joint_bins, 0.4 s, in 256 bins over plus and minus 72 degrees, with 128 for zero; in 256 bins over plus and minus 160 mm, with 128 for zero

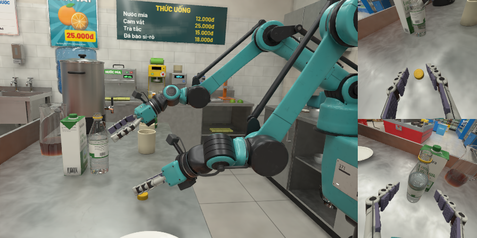R joints 8 61 132 32 38 142, 888 -217 1017, 82 21 -53, 25 -97 0, 94. L joints -6 64 151 39 47 130, 770 -12 924, 63 -52 -58, -64 -77 0, 50. Torso joints 256. Camera 768 596 1246, -14 -97 -21, -99 13 4

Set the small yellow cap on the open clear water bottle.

126 138 122 126 127 130 207 128 132 130 128 128 128 110 128
